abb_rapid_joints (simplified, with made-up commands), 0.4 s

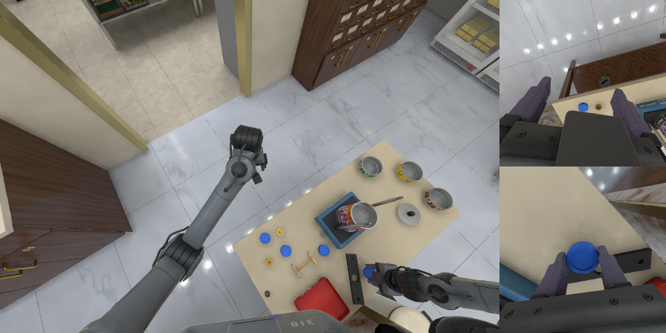R joints 22 88 -113 110 1 -21 10, 38 -478 49, 0 0 -100, -99 17 0, 46. L joints 23 -8 -40 91 21 -115 20, 462 -28 260, 0 0 -100, 0 -100 0, 94. Torso joints 545. Base. Camera 215 -6 912, 36 -4 -93, -11 -99 0
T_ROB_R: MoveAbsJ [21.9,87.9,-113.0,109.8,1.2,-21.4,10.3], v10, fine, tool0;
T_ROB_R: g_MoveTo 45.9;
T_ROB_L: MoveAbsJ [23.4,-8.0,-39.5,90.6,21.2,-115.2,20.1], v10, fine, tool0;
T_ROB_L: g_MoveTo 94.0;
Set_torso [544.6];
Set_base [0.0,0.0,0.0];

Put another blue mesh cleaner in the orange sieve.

T_ROB_R: MoveAbsJ [33.6,102.5,-105.5,124.2,-19.8,-21.9,16.8], v300, fine, tool0;
T_ROB_R: g_MoveTo 36.8;
T_ROB_L: MoveAbsJ [23.3,-8.0,-39.5,90.5,21.2,-115.0,20.0], v10, fine, tool0;
Set_torso [546.3];
Set_base [0.1,0.0,0.0];
